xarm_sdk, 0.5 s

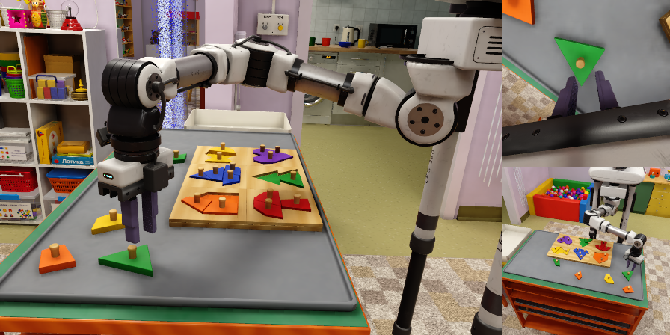R 742 205 72, 0 -1 -100, -49 -87 1, 28. Base. Camera 590 780 388, -2 -94 -34, -100 1 4
arm.set_servo_cartesian([742.3, 205.2, 72.4, 179.7, -0.1, -29.3])
arm.set_gripper_position(214)
base.move(0.0, 0.0, 0.0)

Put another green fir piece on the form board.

arm.set_servo_cartesian([748.5, 207.7, 65.2, 179.8, 0.0, -29.1])
base.move(0.1, -0.2, 0.0)
